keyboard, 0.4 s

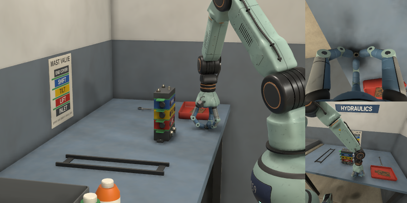R 215 500 1760, 0 100 0, -58 0 82, 19, tips 0 -17 132, 15 8 133, -15 9 133. Base. Camera 505, 0 22 98, 100 0 0

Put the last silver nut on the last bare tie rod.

> f4 x7 thumb 0 5 1 index -5 -2 0 middle 4 -3 0
